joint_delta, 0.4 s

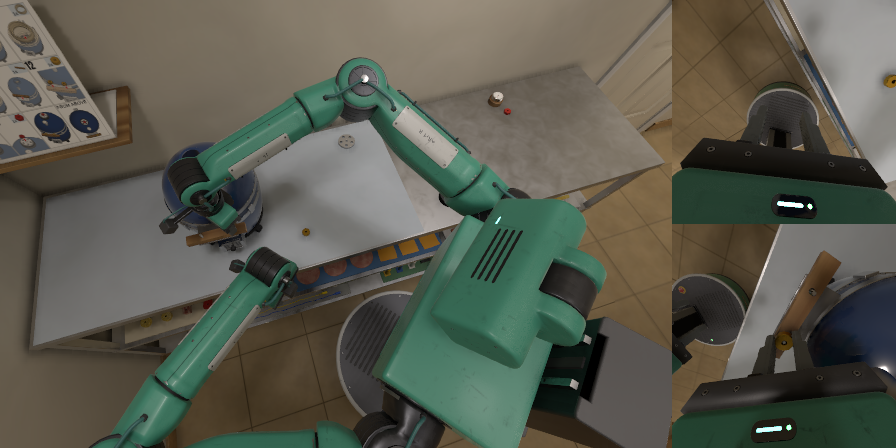R joints 112 5 -106 76 -65 82 159, 616 65 224, 1 1 -100, 100 -5 1, 23. L joints 98 37 -99 127 -87 83 -85, 427 110 119, 1 1 -100, 10 -99 0, 46. Torso joints 579. Base. Camera 209 183 940, 23 -34 -91, -84 -54 -1

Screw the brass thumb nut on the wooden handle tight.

R466509550497458537054514 B500500500
